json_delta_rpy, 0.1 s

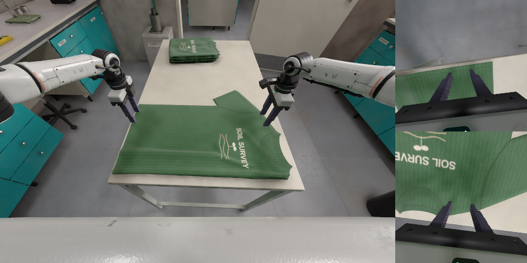R 572 -311 842, 1 0 -100, 100 -4 1, 57. L 594 295 841, 0 1 -100, 100 -3 0, 54. Base. Head 0 55. Camera 142 0 1345, 57 0 -82, 0 -100 0

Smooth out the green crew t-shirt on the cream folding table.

{"right": {"position": {"x": 0.0, "y": 0.0, "z": -1.5}}, "left": {"position": {"x": 0.4, "y": -0.1, "z": -1.1}}}
